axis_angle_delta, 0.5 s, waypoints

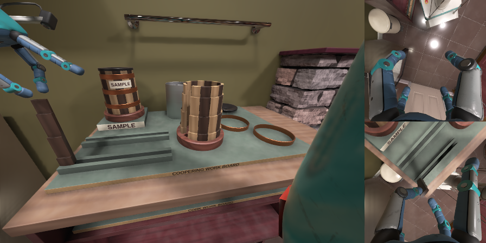R 504 -42 210, -15 -21 -97, -81 58 0, 21, tips 0 -17 123, 91 0 113, 0 17 123, -92 0 112. L 314 359 282, 1 -1 -100, -89 -46 0, 102, tips 0 58 123, 58 0 123, 0 -58 123, -58 0 123. Base. Head -46 26. Camera 140 -66 255, 62 -65 -43, -72 -69 0

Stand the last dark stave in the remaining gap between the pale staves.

right position: -0.1 0.2 -1.4; rotation: 0.55 -0.42 -0.72 0.1; gripper: 2.1; thumb: 0.0 0.0 0.0; index: 0.3 0.0 -0.3; middle: 0.0 0.0 0.0; ring: -0.2 0.0 -0.2
left position: 0.0 0.0 0.0; gripper: 10.2; thumb: 0.0 0.0 0.0; index: 0.0 0.0 0.1; middle: 0.0 0.0 0.1; ring: 0.0 0.0 0.1
base: 0.0 0.0 0.0
